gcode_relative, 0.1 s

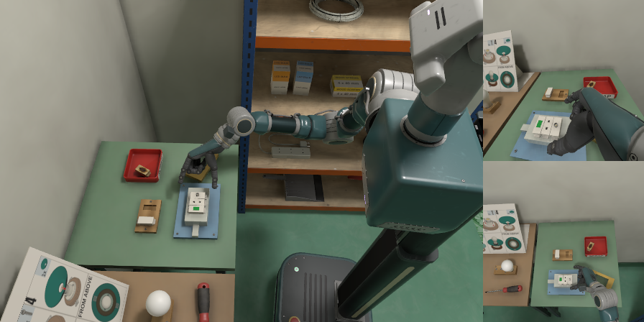R 515 -96 96, 2 70 -72, 100 -3 0, 60, tips 15 -3 124, 15 100 125, 6 43 73, -10 41 63, -22 40 56. Camera 332 455 992, 6 -58 -81, -99 -13 2

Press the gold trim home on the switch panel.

G91 G1 X1.3 Y-21.3 Z0.7 A1.0 B0.0 C-3.2 S62.3
